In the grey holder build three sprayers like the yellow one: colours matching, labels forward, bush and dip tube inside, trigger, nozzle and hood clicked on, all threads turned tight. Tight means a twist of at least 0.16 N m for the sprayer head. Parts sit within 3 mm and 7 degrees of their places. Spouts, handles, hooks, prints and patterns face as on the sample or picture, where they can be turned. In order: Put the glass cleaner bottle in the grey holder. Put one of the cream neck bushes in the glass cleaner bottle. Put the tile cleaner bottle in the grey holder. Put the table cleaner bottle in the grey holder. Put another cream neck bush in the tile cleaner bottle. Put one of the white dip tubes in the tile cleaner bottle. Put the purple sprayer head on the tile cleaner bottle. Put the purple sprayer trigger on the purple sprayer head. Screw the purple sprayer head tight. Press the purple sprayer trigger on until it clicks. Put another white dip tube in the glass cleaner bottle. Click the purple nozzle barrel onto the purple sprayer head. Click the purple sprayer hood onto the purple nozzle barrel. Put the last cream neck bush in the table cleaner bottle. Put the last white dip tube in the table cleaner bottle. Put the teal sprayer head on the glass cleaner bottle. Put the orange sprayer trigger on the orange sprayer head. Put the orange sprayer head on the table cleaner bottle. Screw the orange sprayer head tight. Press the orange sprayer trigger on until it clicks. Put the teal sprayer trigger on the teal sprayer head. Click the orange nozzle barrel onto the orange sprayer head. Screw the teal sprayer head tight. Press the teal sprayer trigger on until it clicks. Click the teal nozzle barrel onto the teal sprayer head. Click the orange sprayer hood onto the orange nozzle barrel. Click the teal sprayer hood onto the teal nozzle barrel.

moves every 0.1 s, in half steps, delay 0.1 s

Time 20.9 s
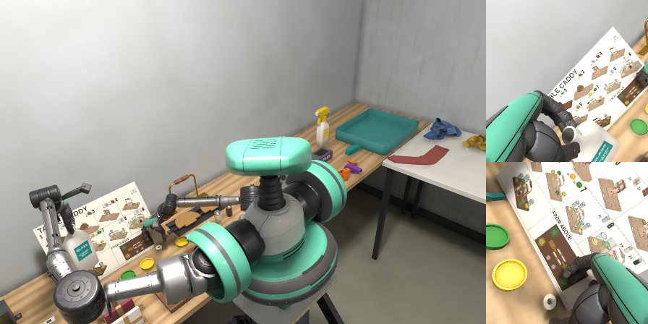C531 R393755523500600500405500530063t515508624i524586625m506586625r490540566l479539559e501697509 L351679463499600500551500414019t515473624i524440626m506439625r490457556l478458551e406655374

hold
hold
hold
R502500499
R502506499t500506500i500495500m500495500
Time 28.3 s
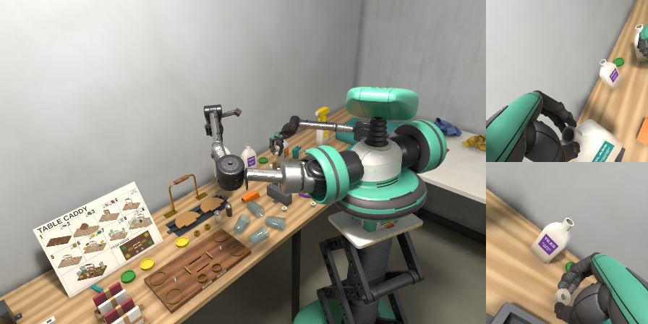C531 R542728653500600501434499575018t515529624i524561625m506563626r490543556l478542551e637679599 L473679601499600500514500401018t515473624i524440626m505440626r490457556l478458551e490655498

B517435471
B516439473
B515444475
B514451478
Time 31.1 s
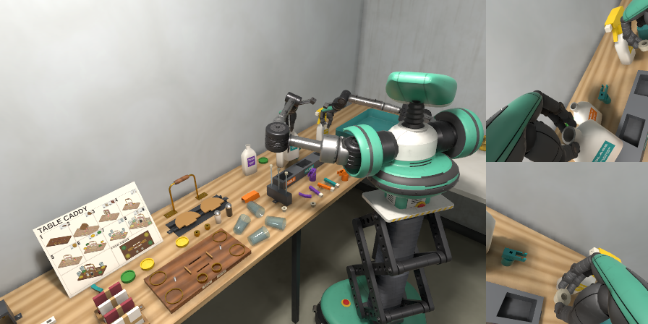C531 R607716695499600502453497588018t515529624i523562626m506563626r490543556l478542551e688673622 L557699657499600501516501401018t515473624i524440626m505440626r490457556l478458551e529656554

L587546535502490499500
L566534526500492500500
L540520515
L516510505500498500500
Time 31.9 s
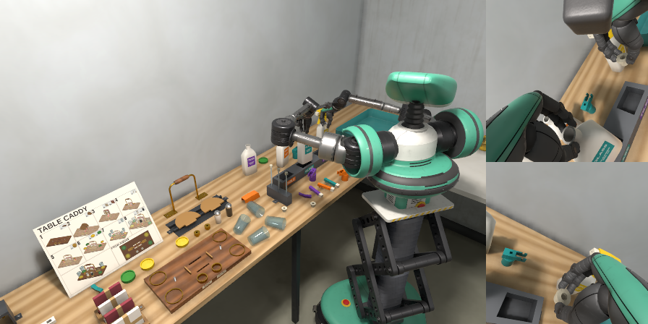C531 R607716695499600502453497588018t515529624i523562626m506563626r490543556l478542551e688673622 L572708663499600501522501402018t515473624i524440626m505440626r490457556l478458551e535658565

hold
hold
L500496500
hold
hold
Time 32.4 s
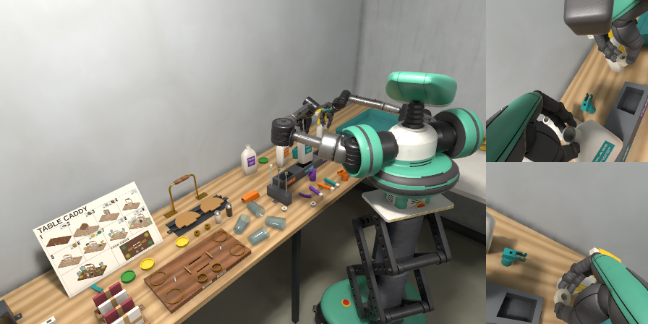C531 R607716695499600502453497588018t515529624i523562626m506563626r490543556l478542551e688673622 L572707663499600501522501402018t515473624i525440626m505440626r490457556l478458551e535657565

hold
L500512500503490501500
L500522500504482503500e503502505
L500530500505484504500e504504507
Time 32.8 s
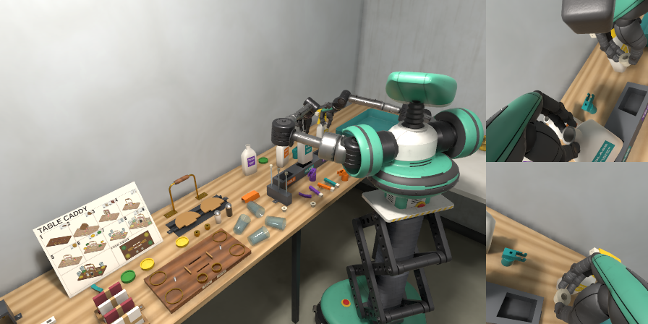C531 R607716695499600502453497588018t515529624i523562626m506563626r490543556l478542551e688674622 L572710664498600502528503404018t515473624i525440626m505440626r490457556l478458551e535658565

L499530503504488503500e504508507
L500530500e503510505
L500532500e502512504
L499538498e502514504
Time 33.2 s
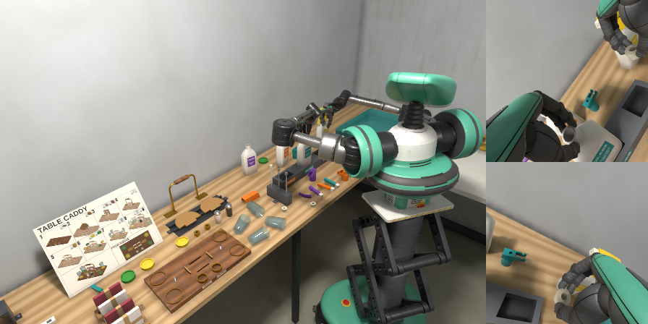C531 R607716695499600502453497588018t515529624i523562626m506563626r490543556l478542551e688674622 L572716664497600504533504406018t515473624i525440626m505440626r490457556l478458551e536660567

R500500500 L500540500e502512504
L500534500
L500524500
L499512498
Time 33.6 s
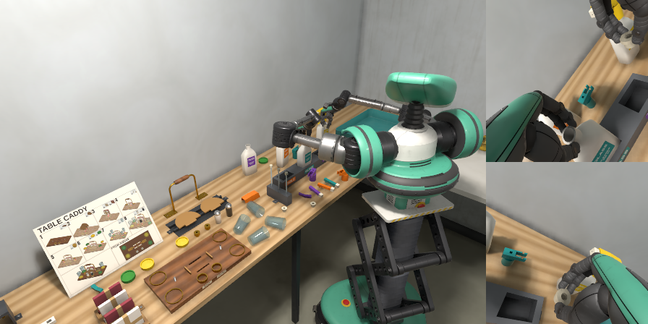C531 R607716695499600502453497588018t515529624i523562626m506563626r490543556l478542551e688674622 L572724664497600504533504406018t515473624i525440626m505440626r490457556l478458551e536662567

hold
hold
Rt501520494
R501500502 L500502500t502485496i497511496m501505498
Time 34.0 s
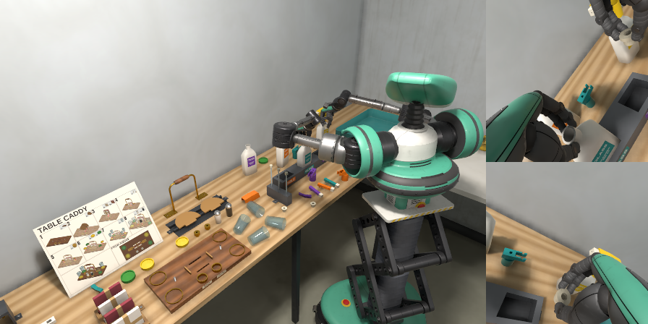C531 R607716695499600502453497588018t515529624i523562626m506563626r490543556l478542551e688674622 L572724664497600504533505406018t515473624i525440626m505440626r490457556l478458551e536662567

R507494510 Lt501495499i499504499m500502499
R516488517 Lt500501500i500499500m500499500
R518486520 Lt500501500m499499500
R516490517 L500498500t500501500i500498500m500498500
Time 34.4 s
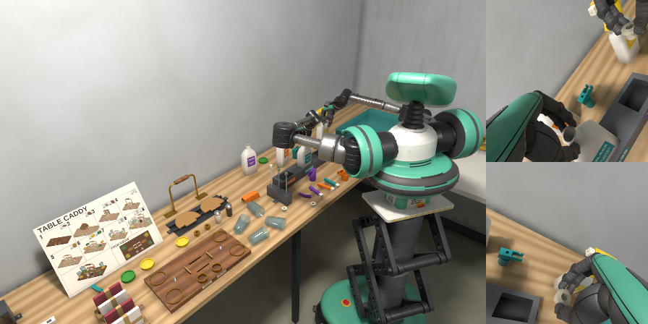C531 R610714698499600502453497588018t515528624i523561625m506563626r490543556l478542551e689673622 L572724664497600504533505406022t515475624i525439626m505439626r490457556l478458551e536662567

R508494511 L500480500t500502500i500498500m500497500
L496460500t500505500i500493500m500492500r500501501l500501501
L473452501500496500500t500509500i500487500m500488500r500500503
L446458502498494501500t500513500i499483500m500484500r500501504l500502505
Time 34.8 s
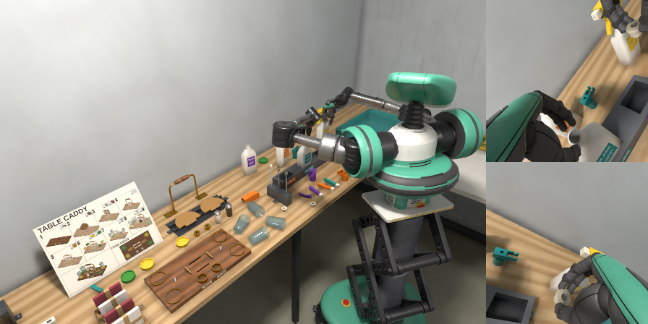C531 R611713699499600502453497588018t515528624i523561625m506563626r490543556l478542551e688672622 L568717664497600503535504406038t515482624i525429626m505429626r490457558l478459552e535661566

L412476506498492501500t500512500i499485499m501486500r500503505e485492476
Re500494500 L387490509499490498500t500507500r500502506e483494473
L373498509499490498500t500502500l501501503e484500470
L372498507500490500500t500499500r500499503l501501503e489500479
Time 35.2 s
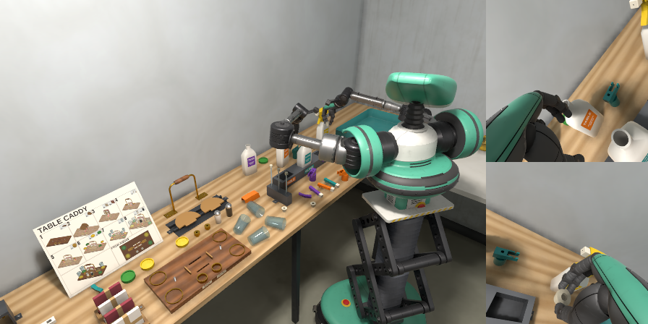C531 R611713699499600502453497588018t515528624i523561625m506563626r490543556l478542551e688671622 L548714666497600502540503408058t515491624i524417625m506417626r490460564l478461556e532659560

L373502505498488501500r500500502
L374498506500488500500
L372498507499490498500l500499501
L374500506499490498500
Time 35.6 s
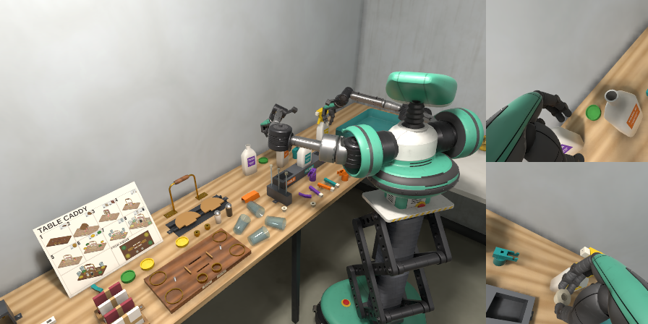C531 R611713699499600502453497588018t515528624i523561625m506563626r490543556l478542551e688671622 L521714667498600501547502412058t515490624i524417625m506417626r490460566l479461559e531661559

L381500507500490500500
L393498508501490502500
L417498506500492500500
L445500502
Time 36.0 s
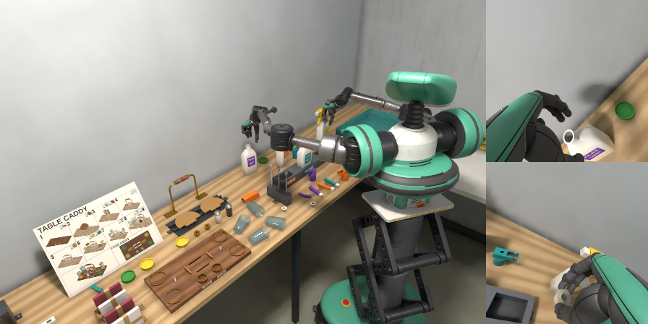C531 R611713699499600502453497588018t515528624i523561625m506563626r490543556l478542551e688671622 L498714667499600500553501415058t515490624i524417625m506417626r490460566l479461559e535663565

L474500503501498502500
hold
hold
hold
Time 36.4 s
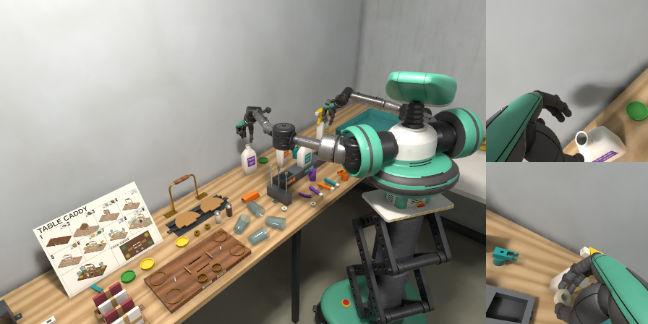C531 R611713699499600502453497588018t515528624i523561625m506563626r490543556l478542551e688671622 L495715668499600500554501416058t515490624i524417625m506417626r490460566l479461559e536664567

L500512500t500497500i500503500m500503500
Rt503520493 L499528498500502500500t500495500i500505500m500505500e500502504
L499540498i500505500m500506500e502508504
L500540500t500496500i500505500m500506499
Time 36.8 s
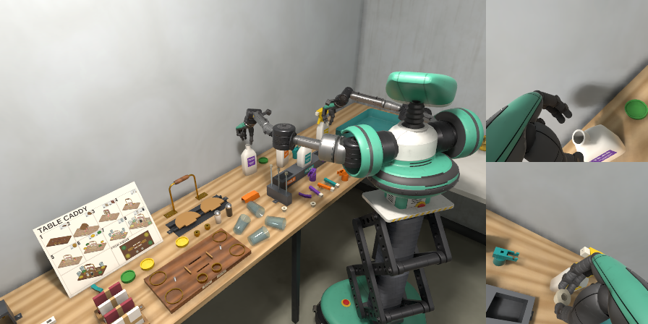C531 R611713699499600502453497588018t516528624i523561625m506562626r490543556l478542551e688671622 L495721668499600500553501415048t515485624i524422625m506422626r490460566l479461559e536665567

L500536500t500496500i500505500m500506499
L499526498t500496500i500505500m500505500
L501514497t500496500i500504500m500504500
L502504499t500496500i500504500m500504500
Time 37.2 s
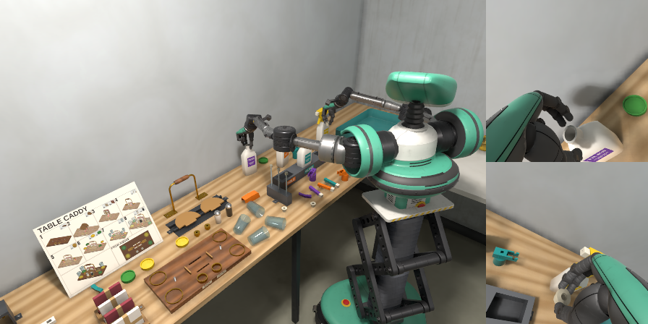C531 R611713699499600502453497588018t516528624i523561626m506562626r490543556l478542551e688671622 L495726668499600500553501415038t515481624i524427625m506428625r490460566l479461559e537667567

Lt500496500i500504500m500505500
L500498500t500496500i500504500m500505500
Lt500495500i500504500m500505500
Lt500495500i500504500m500505500
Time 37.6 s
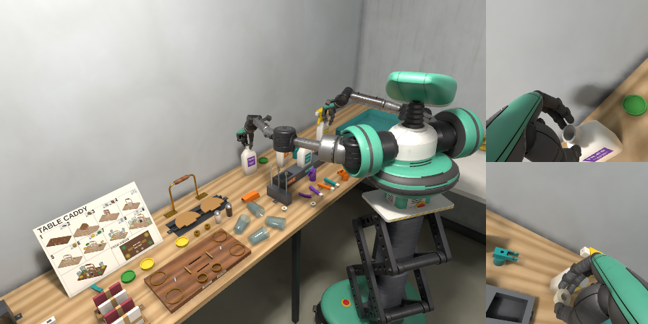C531 R611713699499600502453497588018t516528624i523561626m506562626r490543556l478542551e688671622 L495726668499600500553501415028t515476625i524432625m506434625r490460566l479461559e537667567

Lt500495500i500504500m500505500
Lt500495500i500504500m500505500
Lt500499500i500504500m501500500
Li500504500m500499499
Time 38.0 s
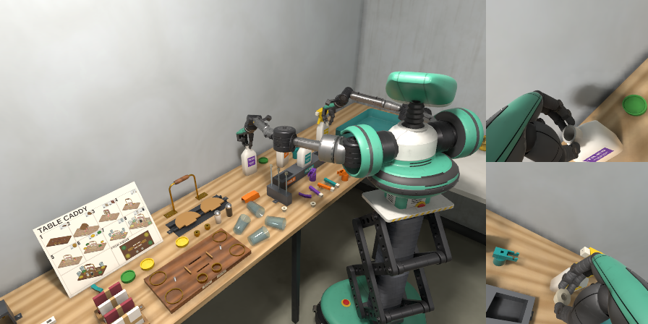C531 R611713699499600502453497588018t516528624i523561626m506562626r490543556l478542551e688671622 L495725668499600501553501415022t515474625i524436625m506437626r490460566l479461559e537667567

Lt500495499i500501500m500503499
Lt501487497i499503499m499507498r500500498l500500499
Lt501485496i499504498r500500497l501500497
Lt501485496i499506498m500507497
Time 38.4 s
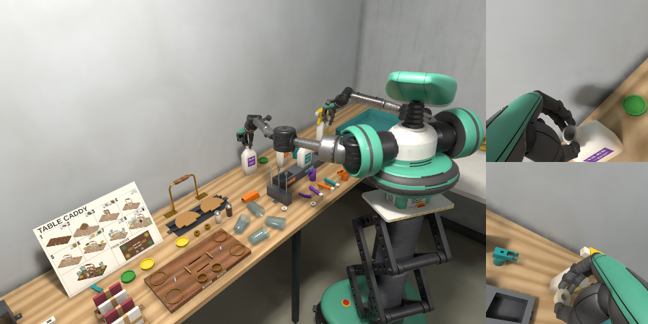C531 R611713699499600502453497588018t516528624i523561626m506562626r490543556l478542551e688671622 L495725668499600500553501415020t515472624i523436625m506438625r490460564l479461558e537667567

Rt501520494 Lt501485496i499507498m500507497r500500497
Lm500508497r500500497l500500498
Lt501485496l500500498
R503500496 L500496500t501484496i499507498r500500497l500500498
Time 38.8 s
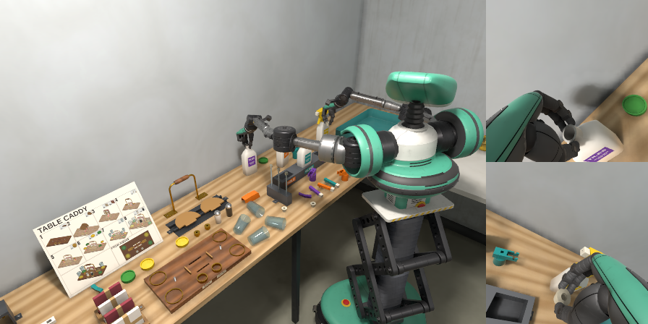C531 R611713699499600502453497588018t515528624i523561625m506562626r490543556l478542551e688671622 L495725668499600500553501415019t515472624i524436625m506438625r491460561l479461555e537667567

R512512484 L503476501l500499498
R526528468 L508452502t501483495i499508498r500499497l500499498
R543546445 L525424505m500509497l500499498
R555556430 L542406507500498500500t501482494m499509496l500499498
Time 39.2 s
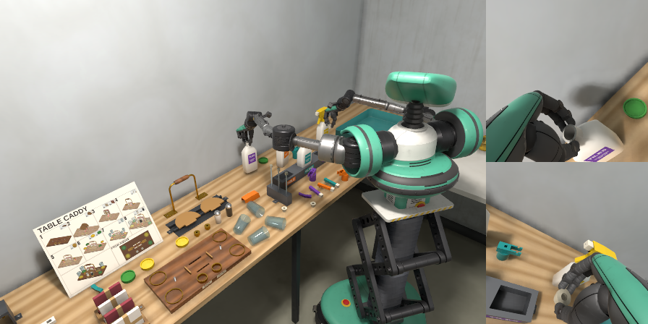C531 R616719693499600503453497588018t515528624i523561625m506562626r490543556l478542551e699676623 L497717668499600501553501415019t515471624i524436625m506438625r491459558l479460553e536664566

R560564422 L555394509t501480494i498510497m499510496r499499499
R558562426 L560392511500496500500r499499499l500499499e503452501
R544548442e565520486 L564394513500496500500e510450506
R529532462 L568396513499496498500r500499499
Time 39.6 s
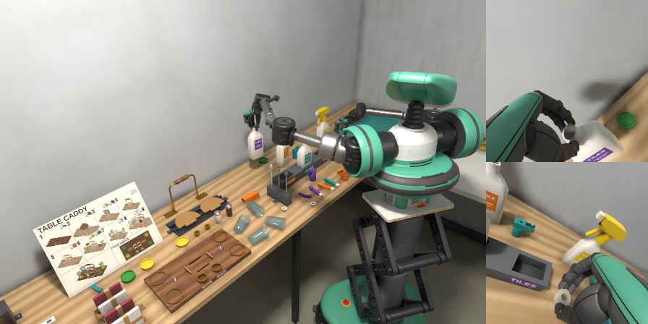C531 R627731678499600503453497588018t515528624i523561625m506562626r490543556l478542551e718684620 L509695671498600501555502417019t515471624i523436625m506438625r490458557l478458551e536654566

R513514482 L577404516499496498500
R505508493 L586416517500496500500
L600432521500496500500
L610448523498494501500e537466530
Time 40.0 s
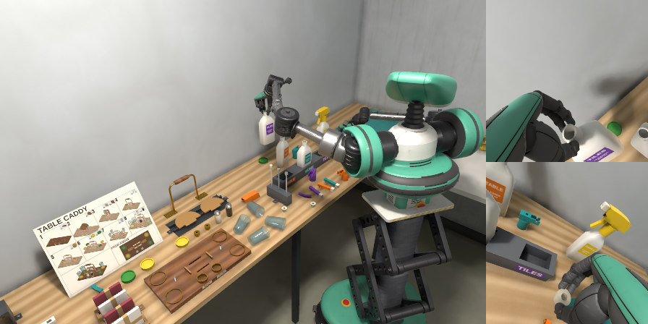C531 R629733676499600503453497588018t515528624i523561625m506562626r490543556l478542551e720684619 L530676675499600501558502419019t515471624i523436625m506438625r490458556l478458551e540647570

L615466524498494501500e541470535
L620482524500494500500e542480536
L620498524e543490538
L620506524499496498500e550494542
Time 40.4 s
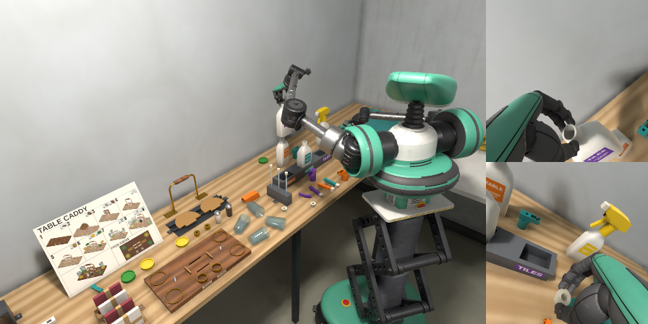C531 R629733676499600502453497588018t515528624i523561625m506562626r490543556l478542551e720684619 L555673680499600501561502421019t515471624i523436625m506438625r490458556l478458551e549642578

L620520524499494498500e555498543
L617536523500494500500e556504540
L609554521500494500500e555512539
L600564521
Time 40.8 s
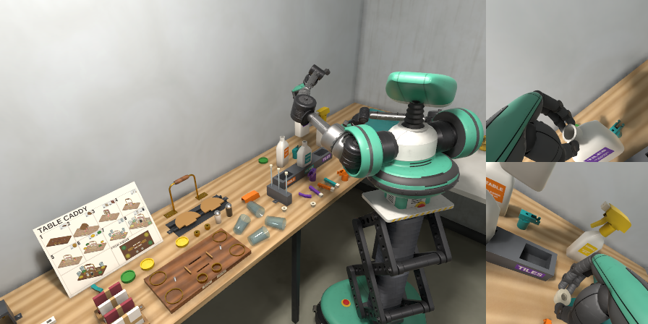C531 R629733676499600503453497588018t515528624i523561625m506562626r490543556l478542551e720684619 L576680685499600501564501424019t515471624i523436625m506438625r490458556l478458551e561643586

L590578520500496500500
L582586517502496499500
L573588513502496499500
L563580512500496500500
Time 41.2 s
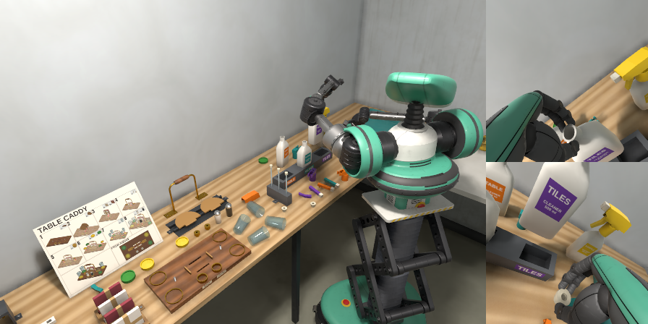C531 R629733676499600503453497588018t515528624i523561625m506562626r490543556l478542551e720684619 L594697689499600501567501425019t515471624i523436625m506438625r490458556l478458551e571651593

L549562508e541526517
L533542507e530514509
L515520503502500499500
hold
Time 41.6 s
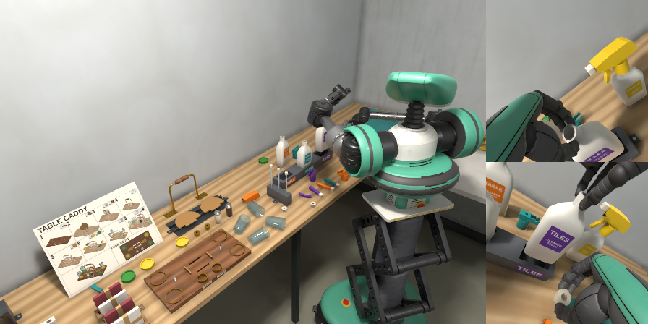C531 R629733676499600503453497588018t515528624i523561625m506562626r490543556l478542551e720684619 L602707691499600501568501426019t515471624i523436625m506438625r490458556l478458551e578655596

hold
Lt500482494m500510495r500499499
L500500500
L501512497501502502500
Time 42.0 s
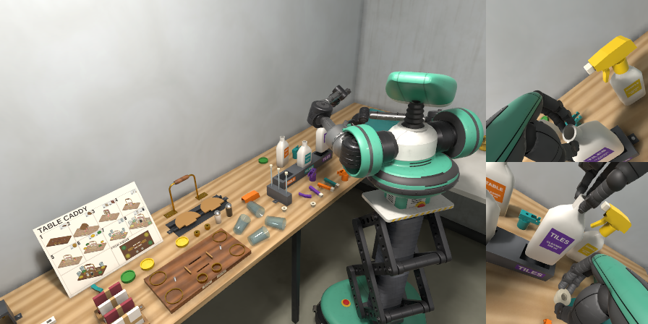C531 R629733676499600502453497588018t515528624i523561625m506562626r490543556l478542551e720684619 L601707691499600501567501426019t515471624i523436625m506439625r490457556l478458551e578655596

L498526496504504503500
L498530496504504503500
L496526497
L499528498
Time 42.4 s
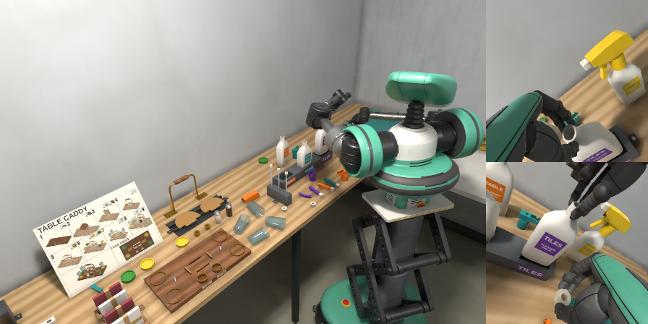C531 R629733676499600503453497588018t515528624i523561625m506562626r490543556l478542551e720684619 L601713690498600503566504425018t514471624i523437625m506439625r490457556l478458551e576657596

L500534500
L501546497
L499548498t502483495i498512496m500505498
L495552496t503482494i499510497m500505499
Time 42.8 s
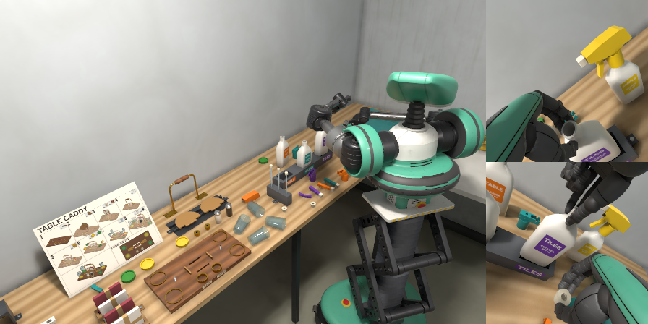C531 R629733676499600503453497588018t515528624i523561625m506562626r490543556l478542551e720684619 L601721690498600503566504425000t515457620i522445623m506446621r490457556l478458551e577660596

L496534500t503490497
Lt502495499i500501500m500503500
Lt499512505i501495503m501495504r500503511l501503509
L502498499t499508505i501498503m501498504
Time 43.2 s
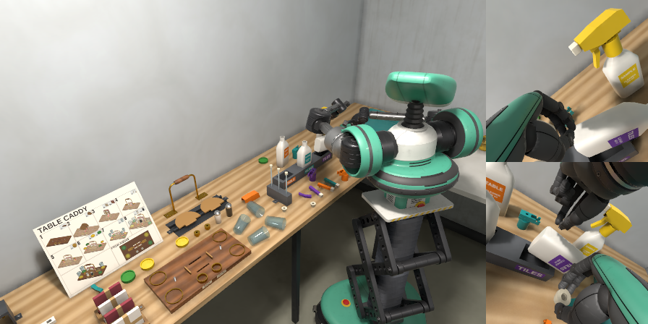C531 R629733676499600503453497588018t515528624i523561625m506562626r490543556l478542551e720684619 L601724690498600503566504425000t516456621i523444624m506446623r490458557l479459552e576663596

Lt499505504i501500502m501500503
L500500500t500498501i500504500m500504500l500500502
Lt500495500i500506500m500505500
Lt500495500i500506500
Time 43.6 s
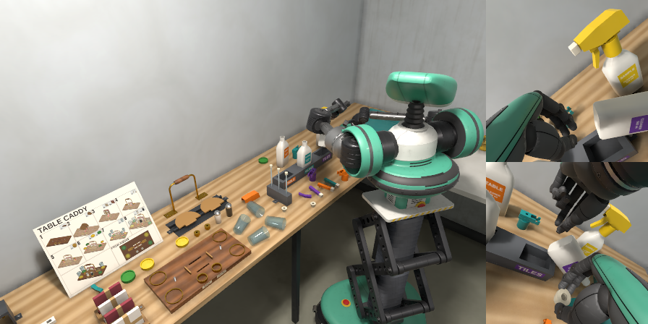C531 R629733676499600503453497588018t515528624i523561625m506562626r490543556l478542551e720684619 L601724690498600503566504425000t515460624i524445626m507447625r490460566l479461560e577663596

Lt500498499i500502499m500501499
L500500500t501489496i499505497m499506497r500500498l500500499
Lt502482493i498508496m499509495r500500497l501500497
Lt502482493m499509496r500500497
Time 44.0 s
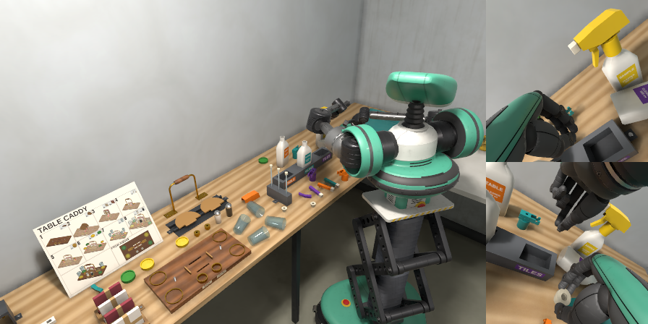C531 R629733676499600503453497588018t515528624i523561625m506562626r490543556l478542551e720684619 L601724690498600503566504425000t515456624i524449624m506450625r490460565l479461559e577663596

Lt501492498i499504500m500504499r500500497l501499497
Lt500498500i499501500m500502500r500500497l501500497
Lt500498499m499501499r500500497l500500498
Lt500498499i500501499m499501499r500499498l500499498
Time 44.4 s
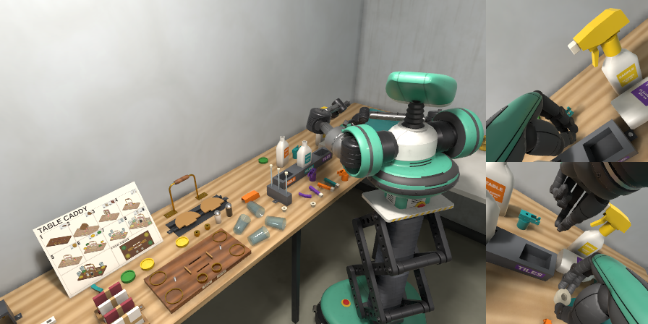C531 R629733676499600503453497588018t515528624i523561625m506562626r490543556l478542551e720684619 L601724690498600503566504425000t515457624i523448625m506449625r490460561l479461555e577663596

Lt500497498l499499500
Ll500499500
hold
L497490499500508500500t500503501i500496501m500496501r500500501l500500501
L494478501499516498500t500517502i501483502m501482502r500500502l500500502
L491464505497526499500t500530501i500473501m501470500
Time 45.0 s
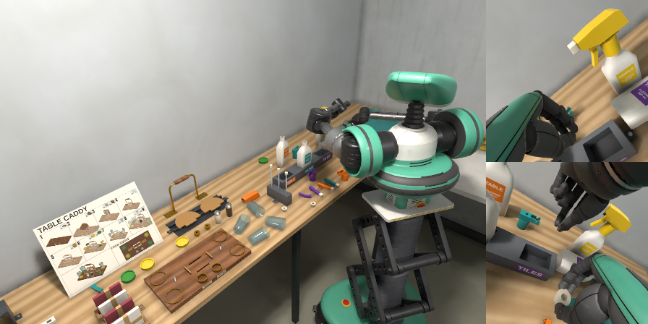C531 R629733676499600502453497588018t515528624i523561625m506562626r490543556l478542551e720684619 L601723690498600503563504422000t515458624i524446626m506447626r490459561l478460555e574662595

L491456505497532499500t500529500m500474499r500500502l500500502
L491458505497530499500i499483499m500483499r500500502
L492468502497522499500i499492499l500500502
L496484502499514498500r500500502
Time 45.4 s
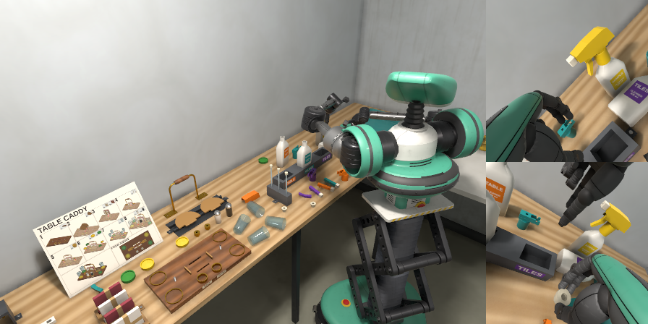C531 R629733676499600503453497588018t515528624i523561625m506562626r490543556l478542551e720684619 L599714691498600501546502411055t515489625i524419626m506418625r490459563l478460557e569659593

Lr500500502
L500500500l500501501
Ll501501501
hold
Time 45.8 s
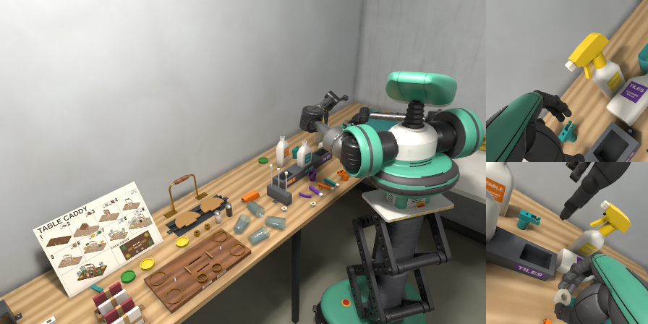C531 R629733676499600503453497588018t515528624i523561625m506562626r490543556l478542551e720684619 L598713691499600501542501409058t515490624i523417626m506417626r490459565l479461559e568659593

hold
hold
L499500498
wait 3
B501499502
B504494511
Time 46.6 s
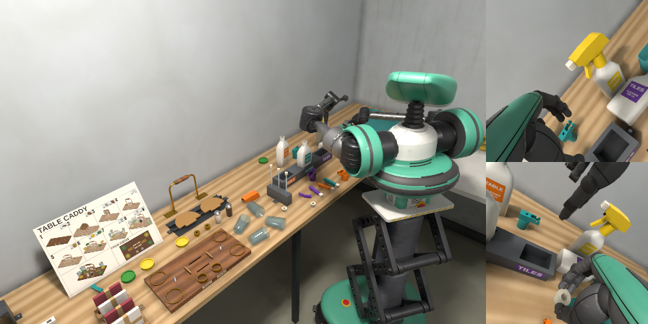C531 R629733676499600503453497588018t515528624i523561625m506562626r490543556l478542551e720684619 L598713691499600501542501409058t515490624i523417626m506417626r490459565l479461559e568659593

B509486525
B515478540
L505502504498500501500 B520472553
B524467563
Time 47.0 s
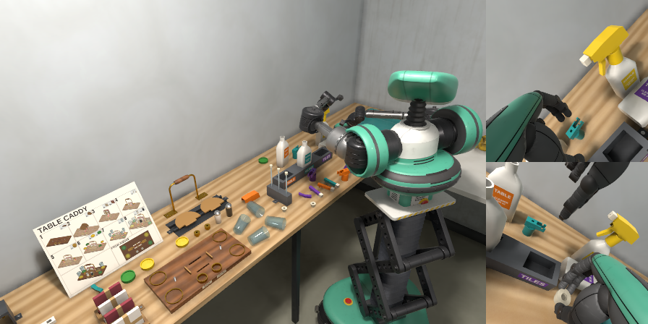C531 R620733680498600503444497583018t515528624i523561625m506562626r490543556l478542551e717684634 L588713691499600501552501414059t515490624i523417626m506417626r490459565l479461559e569659591

B527463570
B529461574
B530461575
B528463572
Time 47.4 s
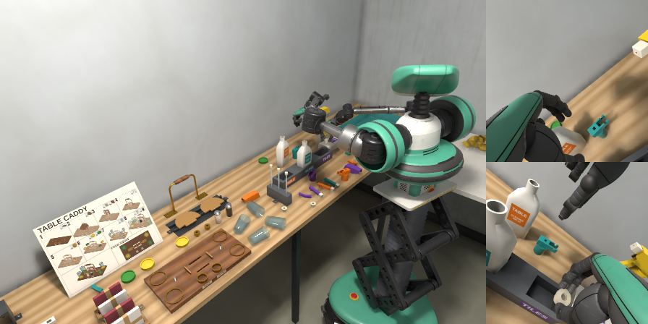C531 R602733686498600502428497569018t515528624i523561625m506562626r490543556l478542551e706684661 L568713690499600500569501427059t515490624i523417626m506417626r490459565l479461559e570659588

B525466566
B522470557
B517476545
B512483532
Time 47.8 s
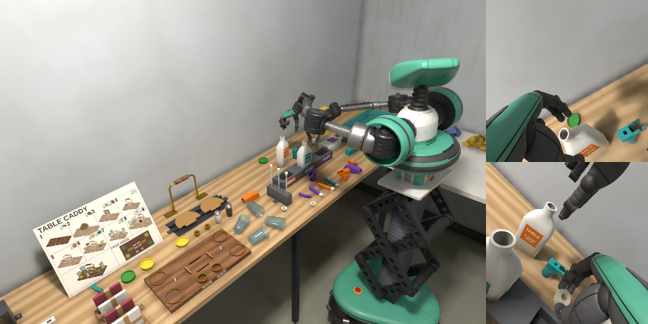C531 R586733688498600501417497556018t515528624i523561625m506562626r490543556l478542551e693684681 L552713687499600500580501440059t515490624i523417626m506417626r490459565l479461559e572659586

B506491517
hold
L500498496
hold
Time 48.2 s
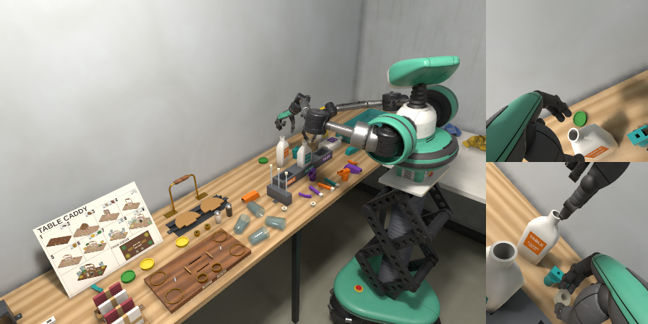C531 R583733688498600501415497553018t515528624i523561625m506562626r490543556l478542551e691684684 L549713685499600500582501443059t515490624i523417626m506417626r490459565l479461559e572659585

hold
hold
hold
hold
